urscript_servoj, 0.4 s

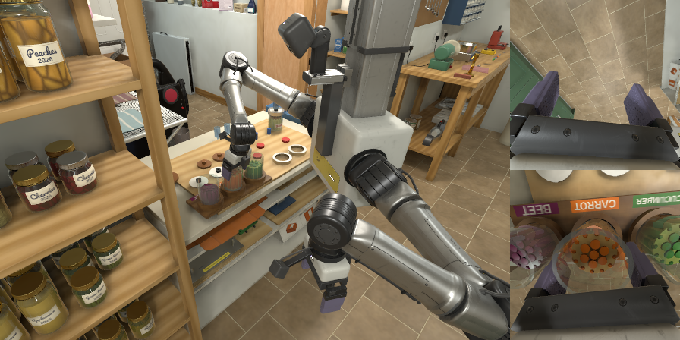R joints 121 32 -121 133 -89 76 -33, 384 -150 121, 17 -21 -96, -78 -63 0, 80. L joints 137 95 -111 130 -75 112 -142, 299 449 223, 0 0 -100, 0 -100 0, 94. Torso joints 397. Base. Camera 512 794 756, -18 -81 -56, -98 21 0
servoj([2.1036, 0.5509, -2.1109, 2.3282, -1.5522, 1.3262, -0.5789]) # right
rq_move(38) # right
servoj([2.3889, 1.6549, -1.9306, 2.2615, -1.3162, 1.9586, -2.4718]) # left
rq_move(0) # left
set_torso([0.397])
set_base([0.000, 0.000, 0.0000])

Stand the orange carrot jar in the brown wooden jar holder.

servoj([2.0648, 0.5404, -2.1310, 2.3292, -1.6039, 1.3146, -0.5501]) # right
rq_move(77) # right
set_base([0.000, 0.000, -0.0002])
